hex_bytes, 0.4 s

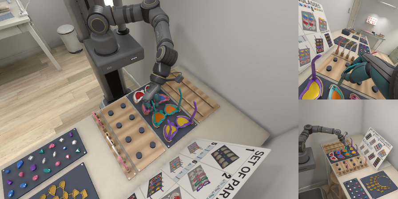R 11 484 283, 20 90 -38, -87 -2 -50, 0, tips 13 31 105, 14 44 106, 5 36 55. Base. Camera 1434, -1 82 57, 100 2 0

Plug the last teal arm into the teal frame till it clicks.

7E97F6822800800800FFF800800800800800800800800800800800800
